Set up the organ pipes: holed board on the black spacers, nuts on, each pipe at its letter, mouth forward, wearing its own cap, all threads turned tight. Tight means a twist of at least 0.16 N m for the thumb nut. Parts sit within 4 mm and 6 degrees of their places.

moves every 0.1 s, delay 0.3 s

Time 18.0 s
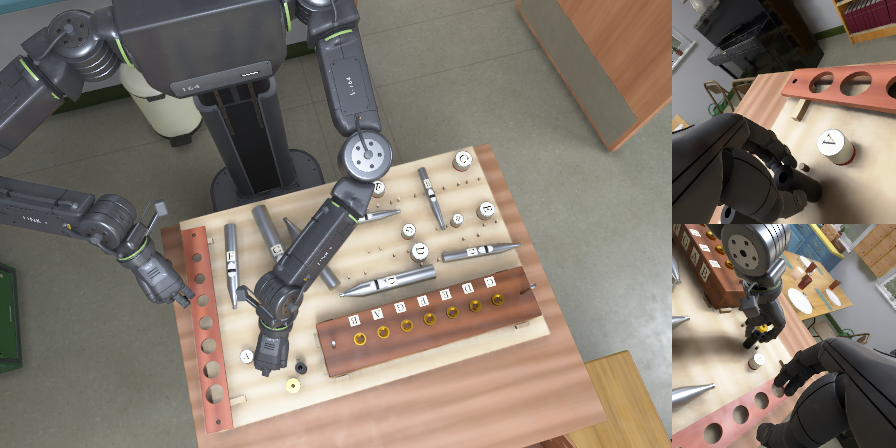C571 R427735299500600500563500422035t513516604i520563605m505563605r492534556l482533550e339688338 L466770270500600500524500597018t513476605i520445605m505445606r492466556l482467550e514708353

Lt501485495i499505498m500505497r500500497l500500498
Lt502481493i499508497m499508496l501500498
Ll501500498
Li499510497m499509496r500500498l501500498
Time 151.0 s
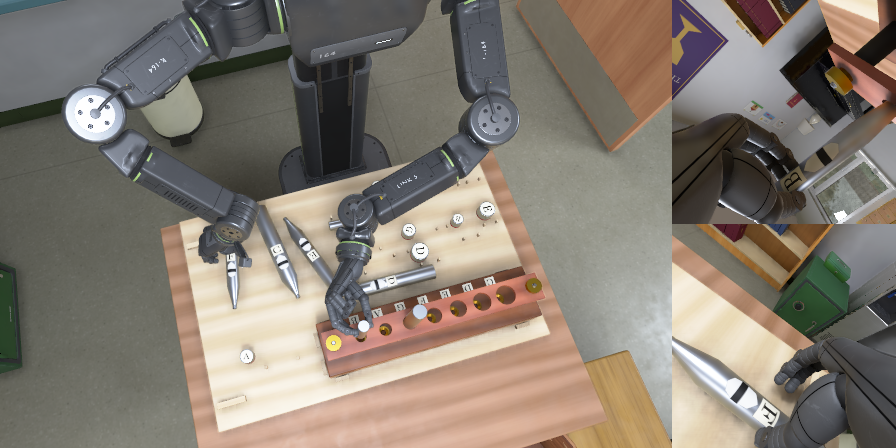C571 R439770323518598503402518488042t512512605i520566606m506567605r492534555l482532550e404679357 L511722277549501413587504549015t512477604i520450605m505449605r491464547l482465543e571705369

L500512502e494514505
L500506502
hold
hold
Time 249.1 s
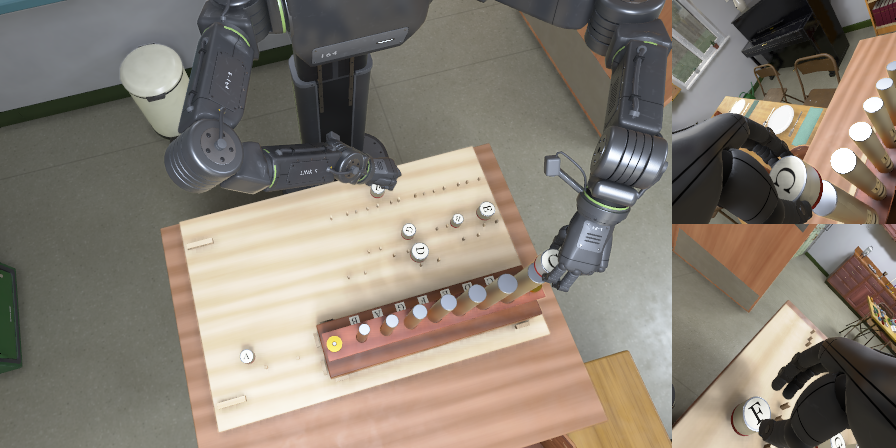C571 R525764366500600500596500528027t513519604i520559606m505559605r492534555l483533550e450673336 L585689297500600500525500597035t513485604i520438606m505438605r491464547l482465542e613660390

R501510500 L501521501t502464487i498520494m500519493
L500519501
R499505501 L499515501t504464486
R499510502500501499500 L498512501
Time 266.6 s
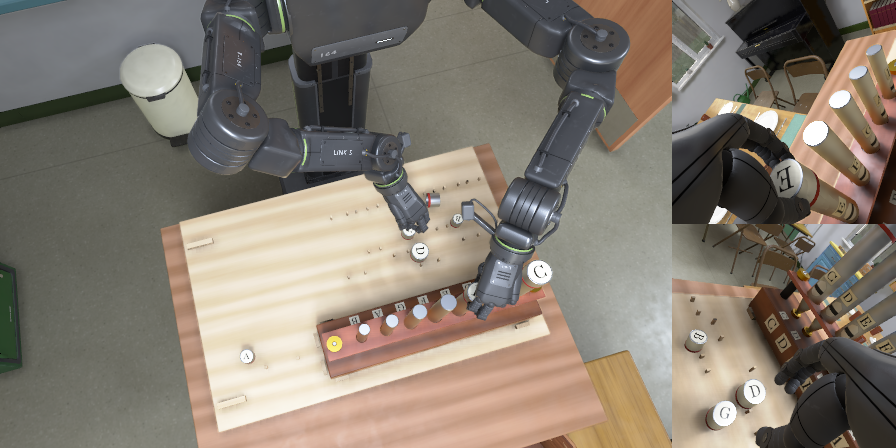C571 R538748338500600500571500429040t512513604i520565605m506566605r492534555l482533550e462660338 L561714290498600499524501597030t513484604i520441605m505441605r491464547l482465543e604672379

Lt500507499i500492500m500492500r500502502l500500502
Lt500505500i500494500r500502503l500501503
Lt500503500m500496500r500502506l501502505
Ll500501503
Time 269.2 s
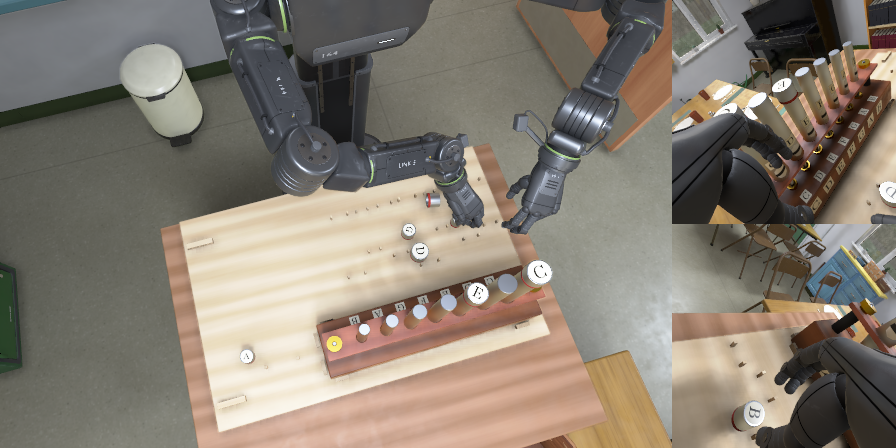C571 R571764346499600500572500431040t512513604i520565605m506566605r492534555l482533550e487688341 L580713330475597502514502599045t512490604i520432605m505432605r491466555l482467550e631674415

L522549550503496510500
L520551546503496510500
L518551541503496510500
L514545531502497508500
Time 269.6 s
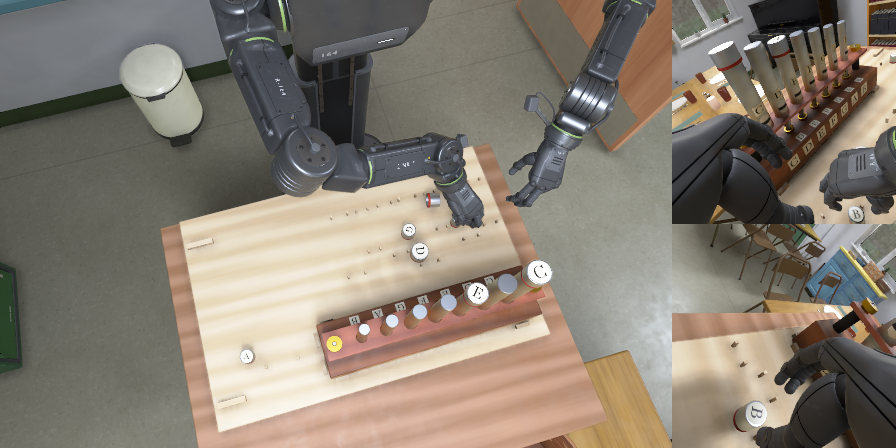C571 R571764347500600500572500431040t512513604i520565605m506566605r492534555l482533550e487690341 L588727348464593503509500600045t512490604i520432605m505432605r491466555l482467550e636681436

L509536521502497506500
L504522511
hold
hold
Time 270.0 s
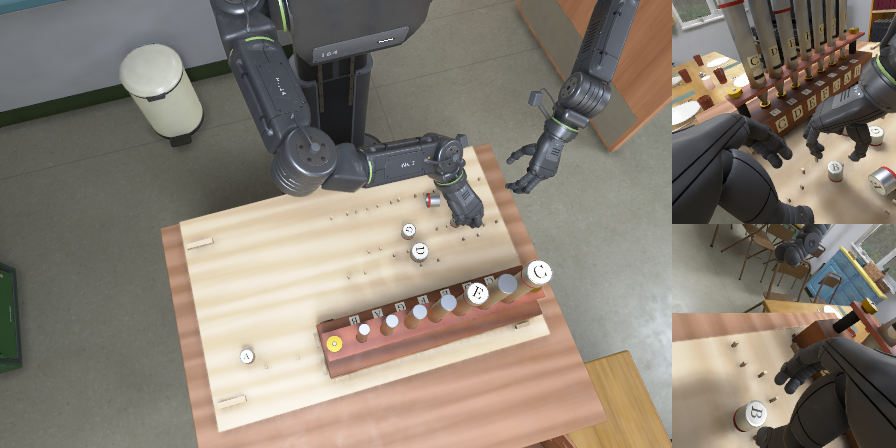C571 R571764347500600500572500431040t512513604i520565605m506566605r492534555l482533550e487690341 L593744361454588504505499600045t512490604i520432605m505432605r491466555l482467550e635684451

L499500501
hold
hold
R499507500
R500515500500499500500e501517503
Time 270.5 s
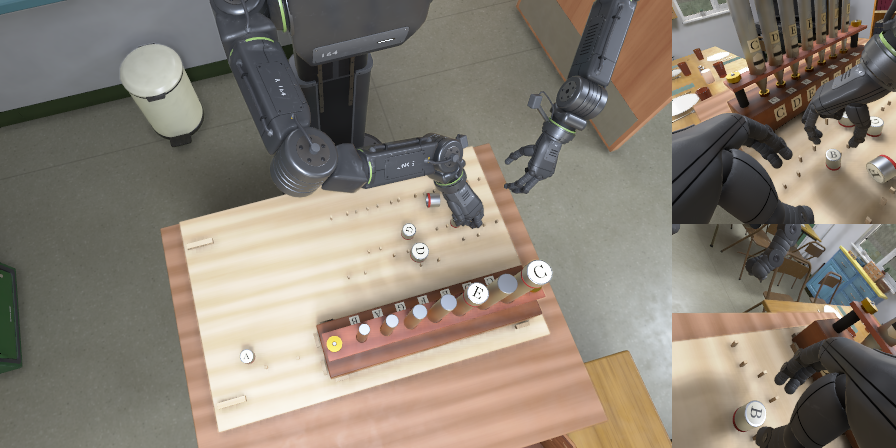C571 R571764346500600500572500431040t512513604i520565605m506566605r492534555l482533550e487690341 L594748363452588504504498600045t512490604i520432605m505432605r491466555l482467550e635684452

R499522500e498527504
R499525501e498528505
R498523501e498525505 L498499501
R498519501e499521505
hold
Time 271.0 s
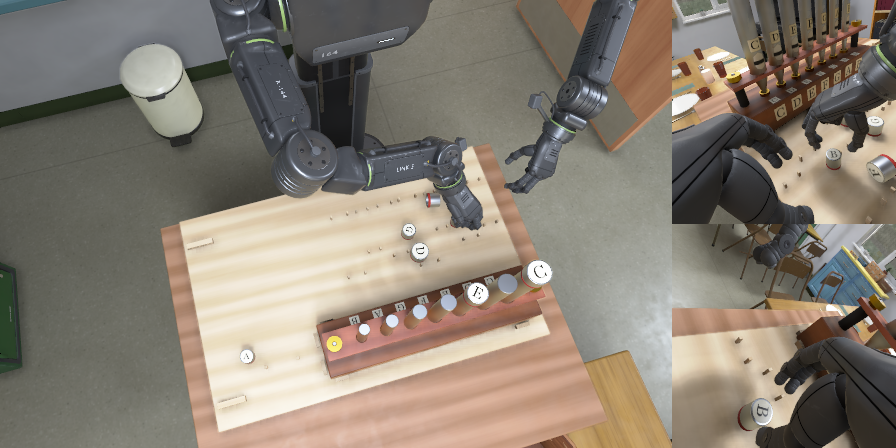C571 R571768346500600500572500431040t512513604i520565605m506566605r492534555l482533550e486694342 L595748363452588504504498600045t512490604i520432605m505432605r491466555l482467550e635684452

R499505501
hold
hold
hold
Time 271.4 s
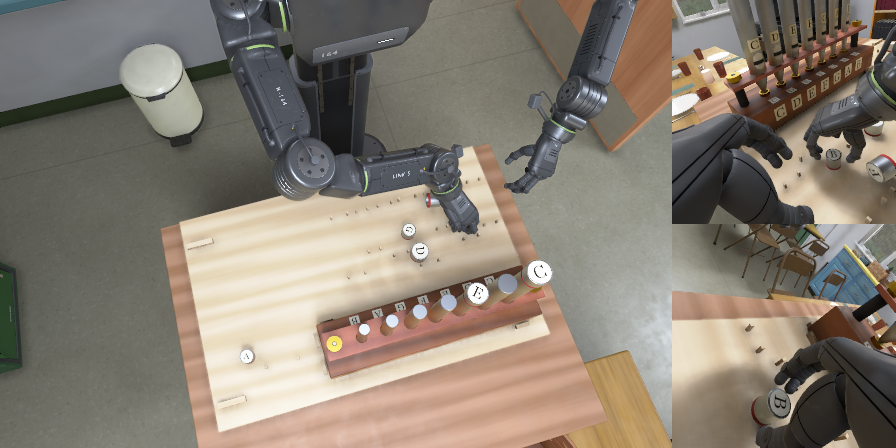C571 R571775346500600500573500431040t512513604i520565605m506566605r492534555l482533550e486701343 L594748363452588504504498600045t512490604i520432605m505432605r491466555l482467550e635684452

Rt501503500i500498500m500498500
Rt501505500i500495500m500495500
hold
Rt500504500i500496500m500496500
Rt500504500i500496500m500496500
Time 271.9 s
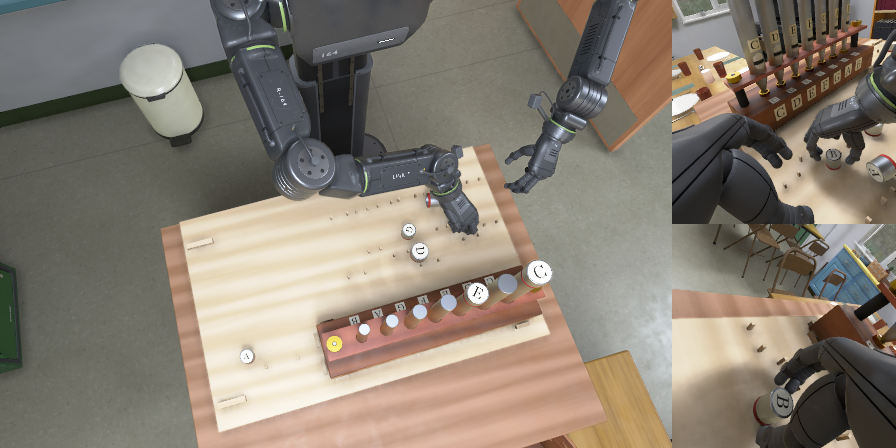C571 R571775346500600500573500431038t512514604i520564605m506565605r492534555l482533550e486702343 L594748363452588504504498600045t512490604i520432605m505432605r491466555l482467550e635684452

Ri500496500m500496500
Rt500504500i500496500m500496500
Rt500504500i500496500m500496500
Rt500504500i500496500m500496500
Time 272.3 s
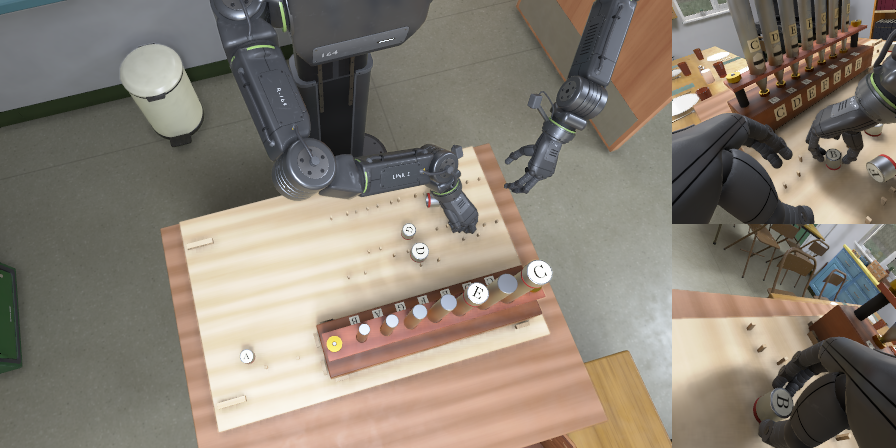C571 R571775346500600500573500431027t513519604i520559605m506559605r492534555l482533550e486702343 L594748363452588504504498600045t512490604i520432605m505432605r491466555l482467550e635684452

Rt500499500i500501500m500495500
Rt500504499i499499500m500499500
Rt501514497i499495499m499496498r500500498l500500498
Rt501518495i499493498m499495497
Rt501513496i499494498r500500497l501500498
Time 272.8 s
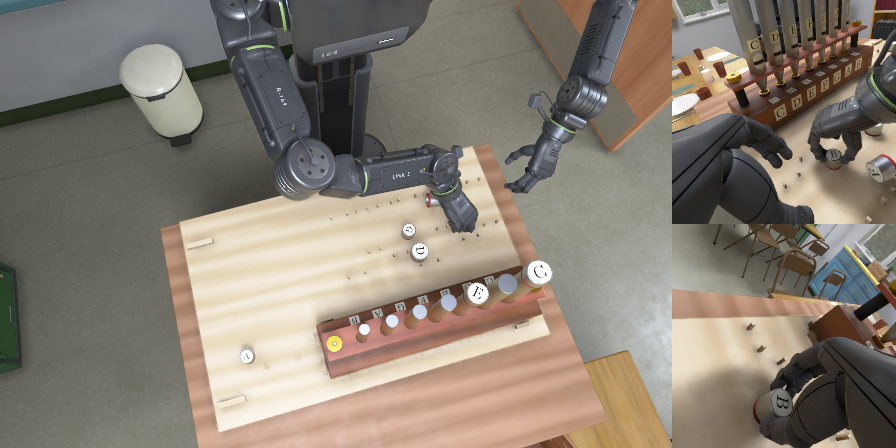C571 R571775346500600500573500431021t513521605i520556605m506554605r492534555l482533550e486702343 L594748363452588504504498600045t512490604i520432605m505432605r491466555l482467550e635684452

Rt501514496i499493498m500493497l501501498
Ri499492498r500500498
Rt501514496r500500498l500500498
Rt501515495r500500498l500500498
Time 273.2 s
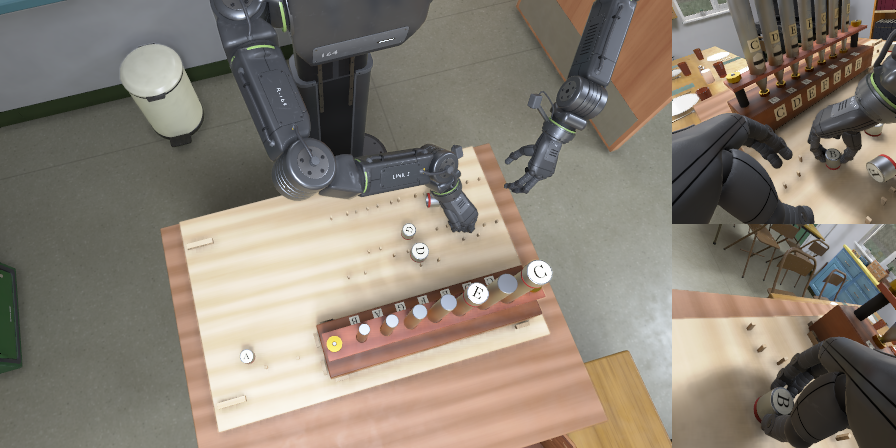C571 R571775346500600500573500431018t513524604i520556605m505555605r492534553l482533548e486702343 L594748363452588504504498600045t512490604i520432605m505432605r491466555l482467550e635684452

Rr500500498
Rt501516495i498492498m500492497r500500498l500500498
Ri498491497r500501498
R498495501t501516495l500501499
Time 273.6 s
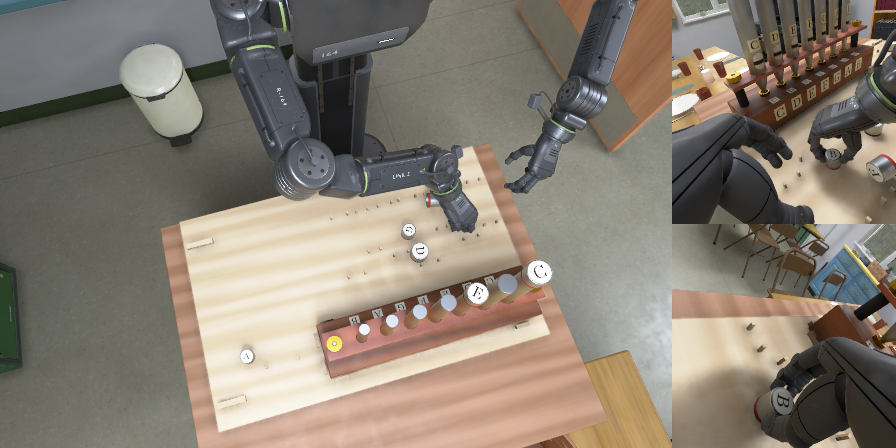C571 R571775346500600500573500431018t513524604i520555605m505554605r492534551l482533546e486702343 L594748363452588504504498600045t512490604i520432605m505432605r491466555l482467550e635684452

R498487500t501517495l500501499
R495477499t501517494r499501499 L495500500500500501500
R488467498t501518494i499490497m500491497l500501499 L487503499500499504500
R478460495 L476507497501498509500
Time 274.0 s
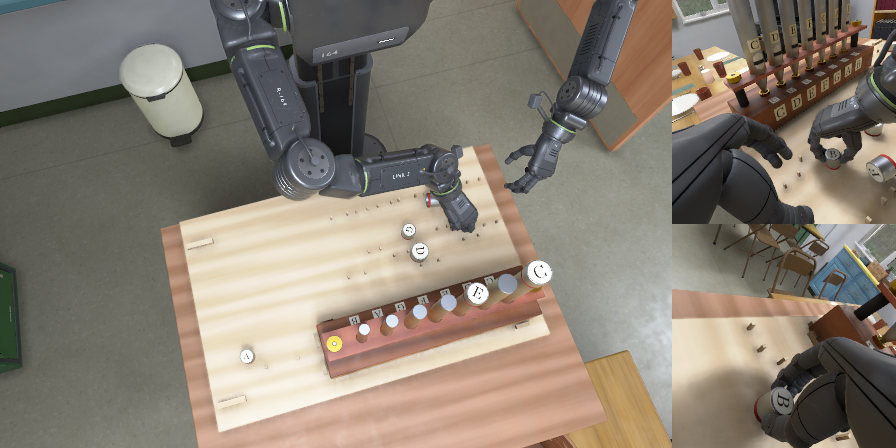C571 R571775346500600500573500431018t513524604i520555605m505554605r492534548l482534544e486702343 L594748363452588504504498600045t512490604i520432605m505432605r491466555l482467550e635684452

R468454489t501520493m500491496r500501499e468468485 L464512495502497515500
R460452484e460463485 L455517493503496519500
R457452478e453461487 L450521493504495522500
R456454474i498490497 L450525494504494522500
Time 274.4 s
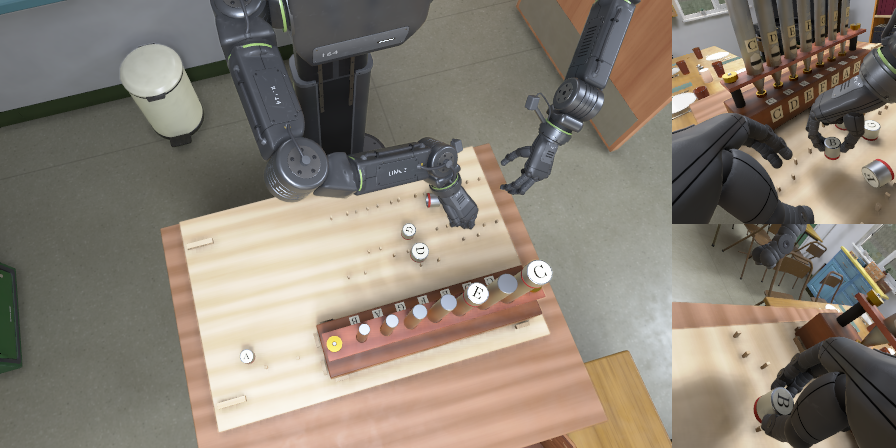C571 R568766345500600500573500431018t513524604i520555605m505554605r491535547l482535543e481696340 L591749362448585504503498600045t512490604i520432605m505432605r491466555l482467550e635685450

R457455471 L453530496503494522500
R457457468 L461530498503495519500
R458458465 L472528500502495515500
R460460461e455471506 L483520501501496510500
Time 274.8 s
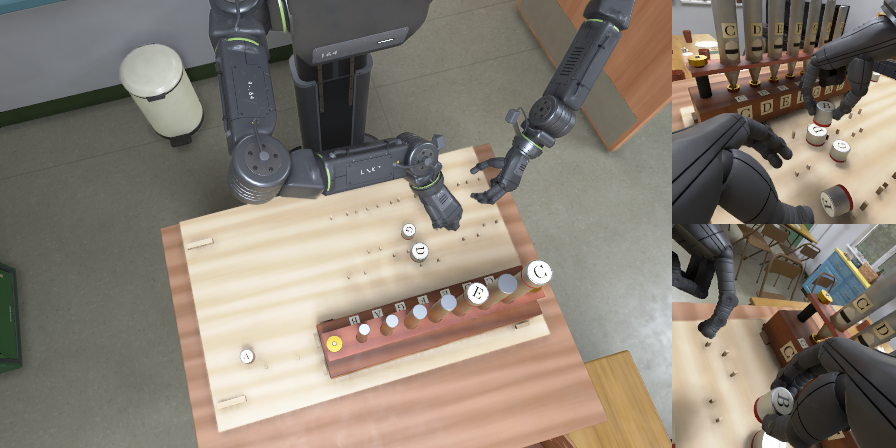C571 R555750338500600500573499431018t512524604i520555605m506554605r492536547l482535543e467684336 L575755359429570504499494600045t512490604i520432605m505432605r491466555l482467550e635690441

R461461459
R463462456 L497504501500499502500
R464464454
R465466452
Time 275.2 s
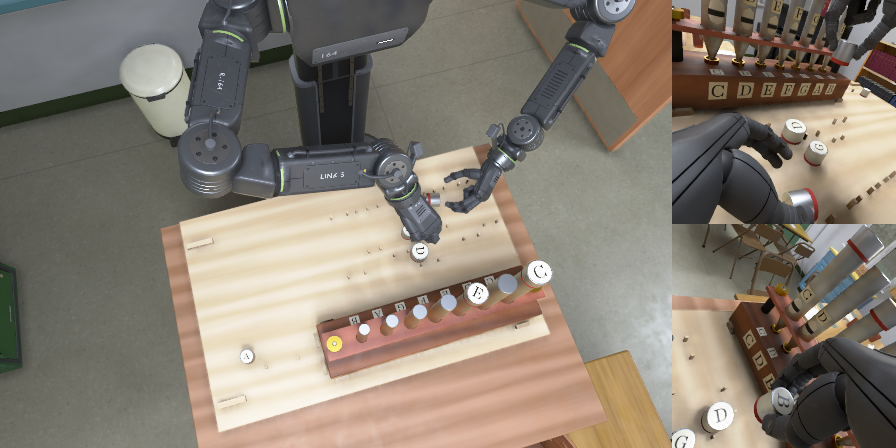C571 R541736326500600500573500431018t512524604i520555605m506554605r492536547l482535543e450674336 L564764358417555501495491599045t512490604i520432605m505432605r491466555l482467550e633703437

R466467450
R468469449
R469471447500501500500e492494503
R471474446
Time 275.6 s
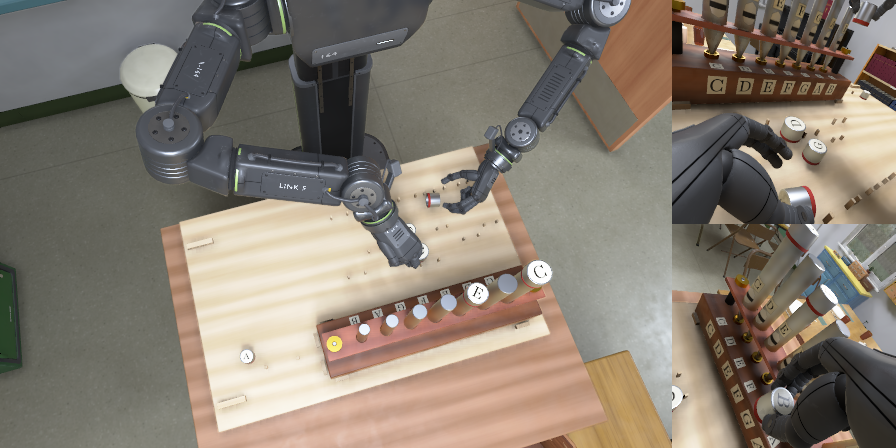C571 R529724311500600500573500431018t512524604i520555605m506554605r492536547l482535543e438668339 L564765358416554501495490599045t512490604i520432605m505432605r491466555l482467550e632705438

R472477445 L499500501
R477485451
R483493461
R489499475
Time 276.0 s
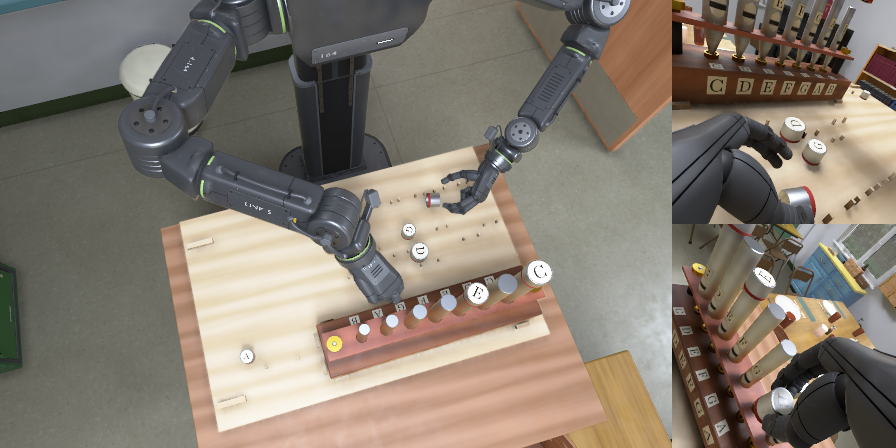C571 R519714293500600501572500431018t512524604i520555605m506554605r492536547l482535543e434666340 L564765358416554501495490599045t512490604i520432605m505432605r491466555l482467550e632704438

R494501487
hold
hold
hold
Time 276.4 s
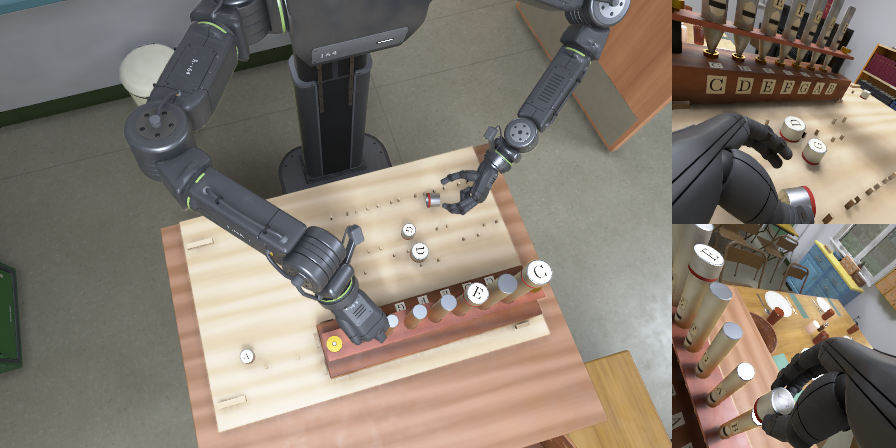C571 R513711278500600501572501431018t512524604i520555605m506554605r492536547l482535543e436668339 L564765358416554501495490599045t512490604i520432605m505432605r491466555l482467550e632705438

hold
R500506503499500500500t503521493i499489497m499490496 L496506501
R501512504498500499500t503522492i498488496m499489495 L493513502500500501500
R501515504498500499500 L491520503
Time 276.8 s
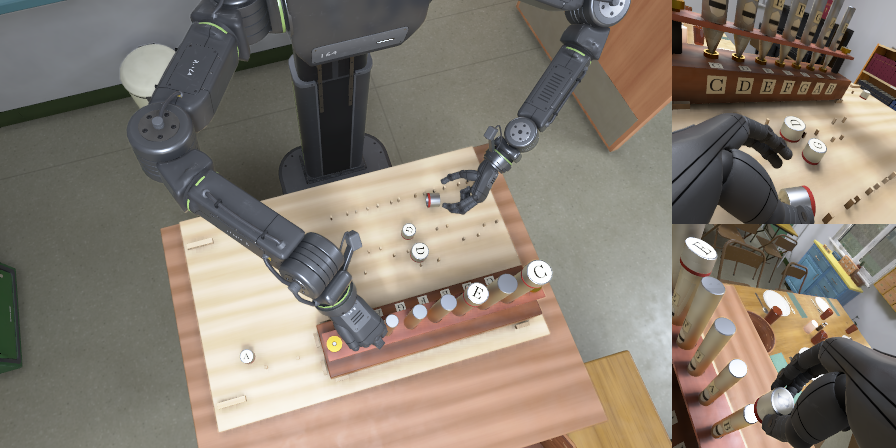C571 R513711276500600500572500431018t512524604i520555605m506554605r492536547l482535543e437668339 L564765358416554501495490599045t512490604i520432605m505432605r491466555l482467550e632705438

R500515503i498488496 L491524503
R500513502 L492522503
R500512501e501503500 L493518503
R499511501 L495511502
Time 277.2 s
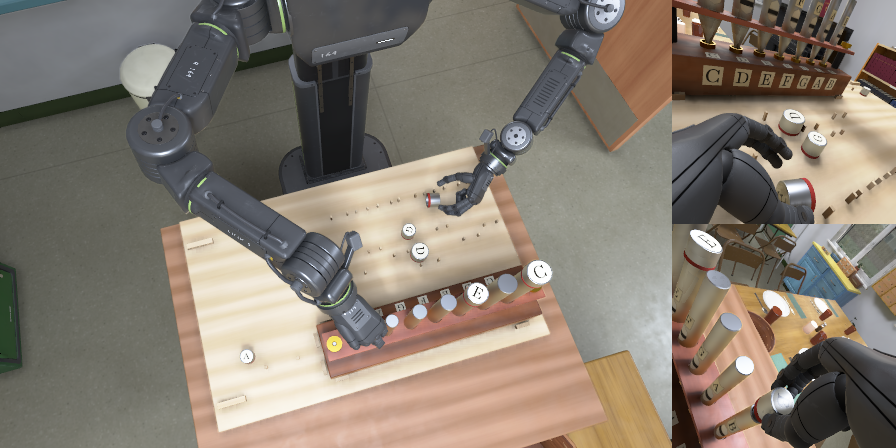C571 R513715277501600498572498431018t513524604i519555605m505554604r492536547l482535543e436670339 L562770359415553501495490599045t512490604i520432605m505432605r491466555l482467550e631708437

R499510501
R499511501
R499513500 L499501501
R499514500
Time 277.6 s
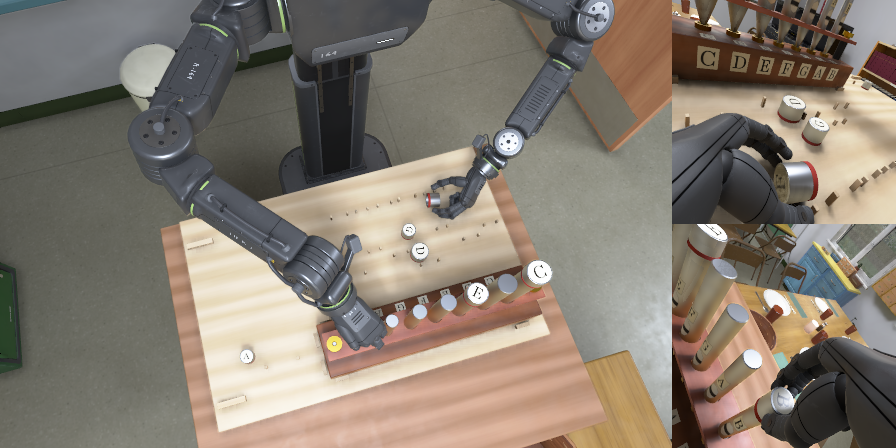C571 R513719277501600498572498431018t513524604i520555605m505554604r492536547l482535543e436671339 L560776359415553501495490599045t512490604i520432605m505432605r491466555l482467550e629713437

R499515500501500500500
R499513500
R499512500 Ll499500501
R499509500
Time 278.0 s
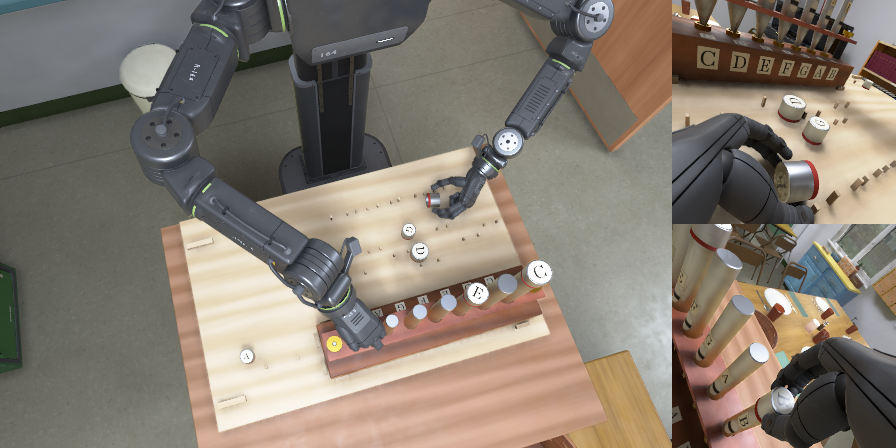C571 R513722277501600498572498431018t513524604i520555605m505554604r492536547l482535543e436673339 L560776359416554501495491599045t512490604i520432605m505432605r491466555l483467550e629714437

hold
hold
hold
Rt501522492m500490497 Ll500501501
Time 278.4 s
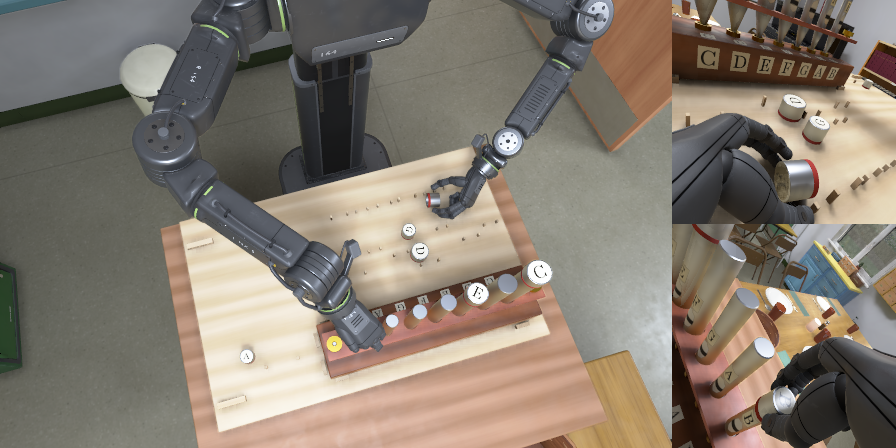C571 R513724277501600498572498431017t513524604i520555605m505554604r492536547l482535543e436674338 L560776359416554501495491599045t512490604i520432605m505432605r491466556l482467550e629714437

hold
R498504501t500512497i499494499m500495499 Lt500495500i500505500m500505500l501500500
R498502500t501500500i500499500m500499500
R497500500t501499500i500501500m500501500 Lt500495500i500505500
Rt501499500i500502500m500502500 Lt500496500i500505500m500504500
Rt500499500i500502500 Lt500496500i500505500m500504500
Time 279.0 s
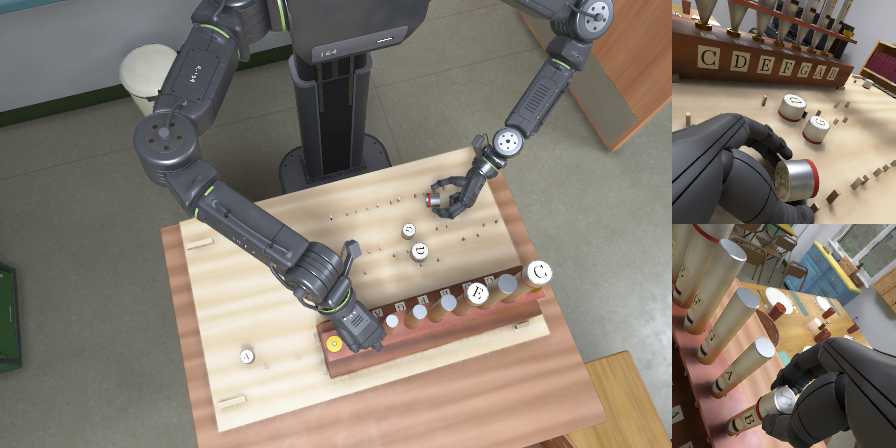C571 R513725277501600498572498431018t512524604i520555605m505554604r492536547l482535543e436674338 L560776359416554501495491599043t512489604i520433605m505433605r491466556l482468551e629714437

Rt500498500i500503500m500503500 Lt500496500i500505500m500504500
Rt500494500i500505500m500505500r500499503l500499503 Lt500501500m500504500
Rt500495500 Lt500499500i500501500m500501500
Rr500498506l500498505 Lt501490498i500505499m500503499r500500499l499499499
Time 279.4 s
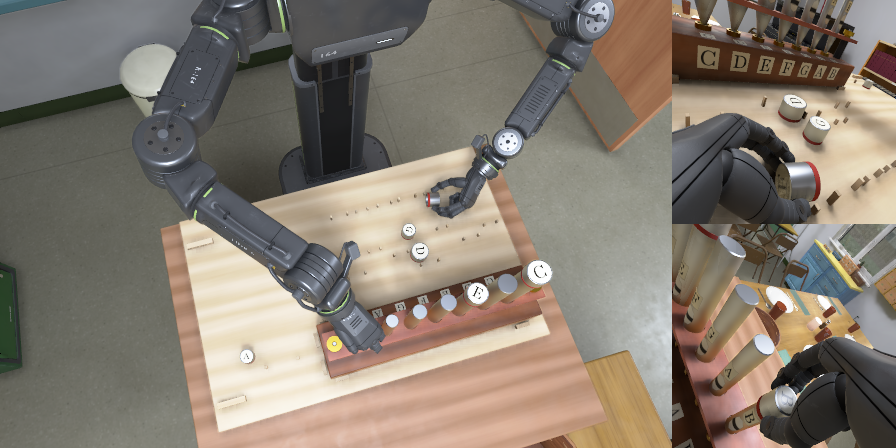C571 R513725276501600499572499431022t513522604i520557605m505556605r492536547l482535543e436674338 L560776359416554501495491599032t512483604i520439605m505439605r491466556l483468550e629713437

Rm501502500 Lt502480496i499508498m500506498r500500497l500500498
Rr500500503l500500502 Lt502476494i499511497m500509497l500500498
Rr500500502l501500501 Lt502478494l500500498
R499498501t500497500i500503500m500503501r500500502l501500501 L499498501t502477493i498513496m499512496r500500498l500500498
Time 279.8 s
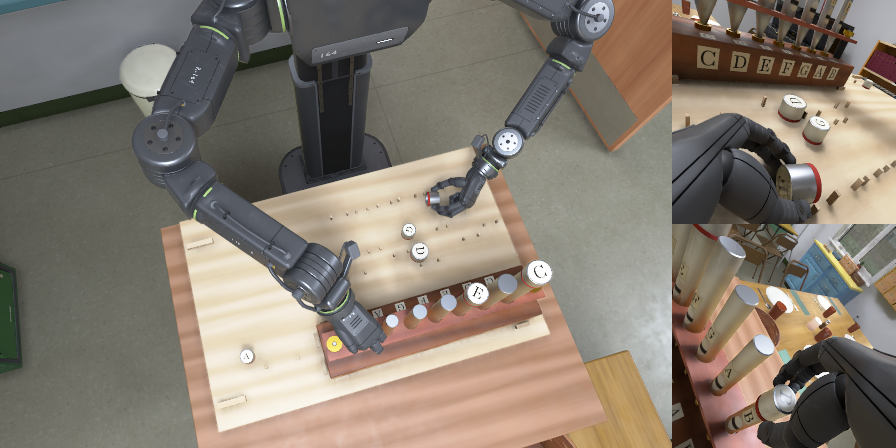C571 R513725276501600499572499431032t513517604i520562605m505561605r492535550l482534546e436674339 L560776359416554501495491599030t512484604i520441606m505441605r491466555l483467550e629714437

R499490501t500496500i500504500m500505501 L499491501r500500498
R497481501l500500501 L499483501500501501500t501481495i498511497m500510497r500500498l501499498
R487475499500501500500m500502500r500500501l500500501 L499474499499506500500t501484496i499509498m500507498r500500498e508480491
R474476496500503500500 L498468496498511499500r500500498l500499498
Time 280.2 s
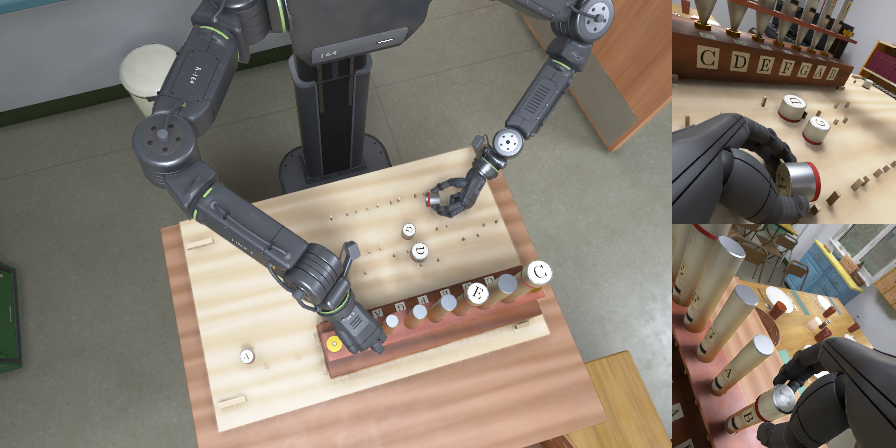C571 R513725276501600499572499431034t513516604i520563605m505563605r492534554l482533548e436674339 L560776359415553501495490599027t513481604i520442605m505441605r492466552l482467547e629714437

R458489492500504500500e479495508 L497461489498516497500t502482495m500508497r500500498l500500498
R446506490501505500500 L496457483497520496500t502480494i499511497m500509496r500499498l500500498
R440522490501506500500 L495455476497522494500t502478494i498512497m500510496l500499499
R439531492501506500500 L494454471497522492500t502477493m500511496r500499499
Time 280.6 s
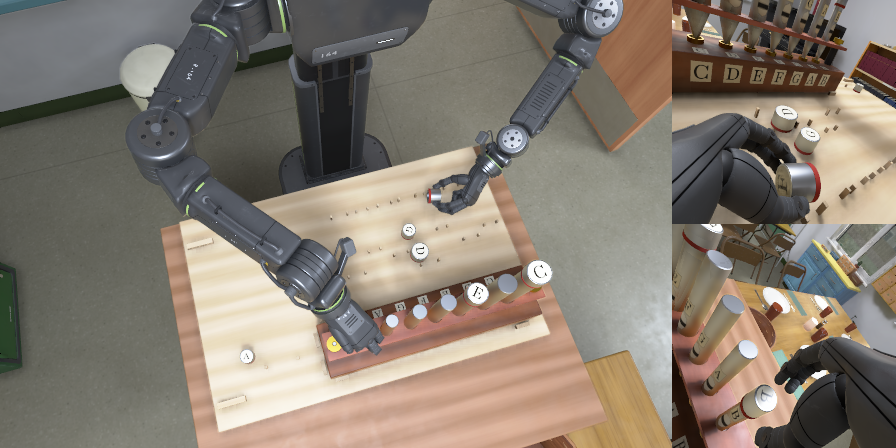C571 R510718276501600499571498430041t513513604i520566605m505566605r492534555l482533550e434672340 L559769359416553505500491600027t512482605i520442605m505441605r492466550l482466545e631708435

R441538494500506501500 L493453467496521489500t502481495i498511497m500509497r500499499
R444541496500506501500 L492453464495519487500t501484496i499509498m500507498l500499499e491478454
R447544498500507501500 L492453462494517484500r500499499e488474452
R449546498500507500500 L492454461494514483500t501483496i499510498m500508498e485472452
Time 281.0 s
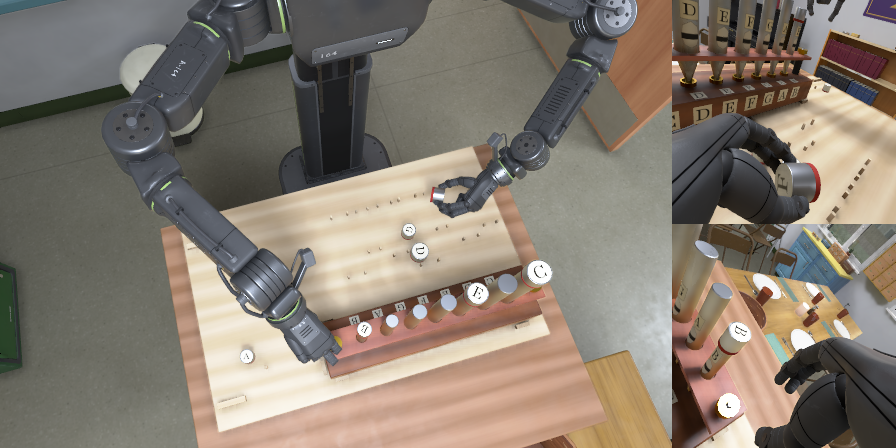C571 R491723272501600500567499425041t513513604i520566605m505566605r492534556l482533550e423674344 L558755352422559522523494597027t512481604i520442605m505441605r492466548l482465543e632701425

R451549499500507500500 L491456461493512481500t502480495i498511497m500510497e482469453
R453551499500506500500 L491458461492509480500t502483495i498510497m500509497
R456552500500506501500 L491461462491507479500t502484496m500508497
R460551501500506501500 L491464464490505479500i499509498
